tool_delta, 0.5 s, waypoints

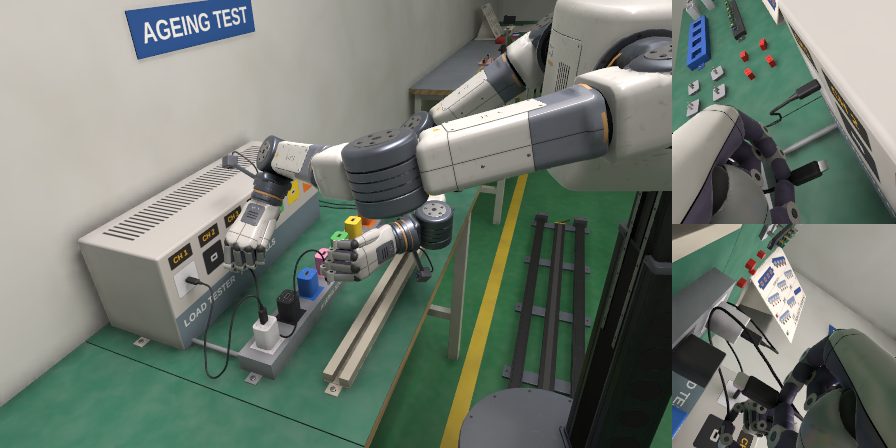R -60 461 690, -95 11 28, -28 0 -96, 0, tips 17 38 106, 19 52 108, 6 45 63, -10 42 56, -22 42 51. L -210 484 717, -16 99 6, 41 1 91, 0, tips 17 -38 107, 20 -52 108, 6 -46 62, -10 -43 56, -22 -42 51. Base. Camera 608, -3 49 87, 100 7 0

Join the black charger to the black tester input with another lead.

R500498500500500500501t504522485i505480483m500500500r500500500l501499501 L525498502503492495500t502489494i502511493m500501501r500500500l500500500 B500500500
